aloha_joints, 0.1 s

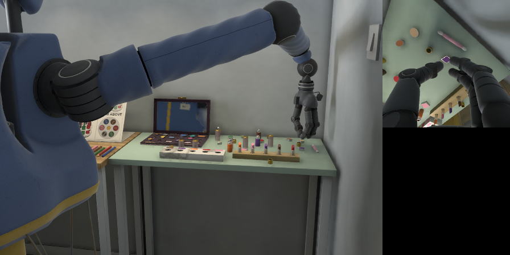R joints 117 44 -132 67 -76 26 -124, 896 -587 73, 1 1 -100, -60 -80 -1, 12, tips 0 -18 176, 15 17 178, -15 17 178. Torso joints 486. Base. Camera -599 -966 459, 83 51 -24, 52 -86 -1
[2.041, 0.770, -2.304, 1.167, -1.327, 0.454, -2.167, 0.08, 0.000, -0.018, 0.176, 0.015, 0.017, 0.178, -0.015, 0.017, 0.178, 0.486, 0.000, 0.000, 0.000]

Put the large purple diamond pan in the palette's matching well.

[2.043, 0.775, -2.303, 1.176, -1.323, 0.445, -2.159, 0.08, 0.000, -0.018, 0.176, 0.015, 0.016, 0.178, -0.015, 0.017, 0.178, 0.487, 0.000, 0.000, 0.000]
